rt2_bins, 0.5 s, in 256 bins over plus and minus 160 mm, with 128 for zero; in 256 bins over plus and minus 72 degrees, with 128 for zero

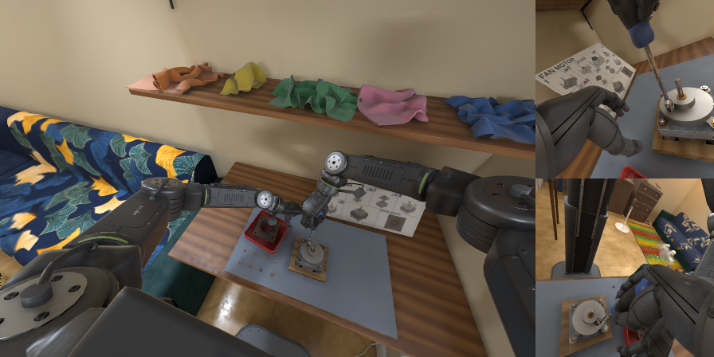R 460 -19 249, -7 -19 -98, -74 66 -8, 24, tips 11 19 104, 20 52 105, 2 60 105, -9 36 47, -18 35 43. L 517 37 127, -8 -32 -94, -58 78 -22, 49, tips 13 -8 104, 20 -70 106, 5 -70 105, -8 -34 55, -18 -33 50. Base. Camera 132 28 754, 66 23 -71, 33 -94 0

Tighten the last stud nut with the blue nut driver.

0 128 128 128 128 128 128 127 129 125 129 128 133 129 130 129 128 128 127 137 128 127 130 128 128 128 128 128 128 98 128 128 128 128 128 128 128 128 128 128 128 128 128 128 128 128 128 128
